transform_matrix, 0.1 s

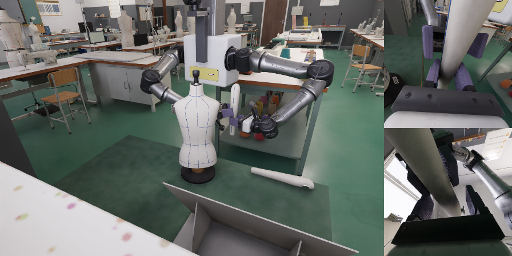R 287 307 244, -16 94 31, -99 -17 0, 70. L 292 319 193, -9 -99 -6, -100 9 -1, 34. Base. Camera 1167 736 647, -70 -54 -46, -60 80 -3
right matrix: -0.051 -0.986 -0.161 0.287 0.309 -0.169 0.936 0.307 -0.950 -0.002 0.313 0.244; gripper: 0.070
left matrix: -0.016 -0.996 -0.088 0.292 -0.056 0.089 -0.994 0.319 0.998 -0.011 -0.057 0.193; gripper: 0.034
base: 0.000 0.000 0.000

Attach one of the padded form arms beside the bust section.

right gripper: 0.033
left matrix: -0.015 -0.996 -0.088 0.292 -0.056 0.088 -0.995 0.319 0.998 -0.010 -0.057 0.193; gripper: 0.000
